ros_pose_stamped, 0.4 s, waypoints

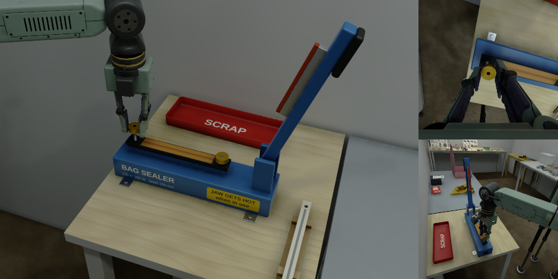R 669 -215 131, 1 0 -100, -4 -100 0, 26. Base. Camera -114 -377 736, 77 0 -63, 3 -100 3
pose: {position: {x: 0.6694, y: -0.2155, z: 0.1311}, orientation: {x: 1.000, y: -0.022, z: 0.003, w: 0.000}}
gripper: {position: 0.0258}
base: {forward: 0.0000, left: 0.0000, turn_left: 0.000}

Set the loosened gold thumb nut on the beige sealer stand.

pose: {position: {x: 0.5782, y: -0.2525, z: 0.0913}, orientation: {x: 0.976, y: -0.217, z: 0.000, w: 0.000}}
gripper: {position: 0.0166}
base: {forward: -0.0001, left: 0.0001, turn_left: 0.000}
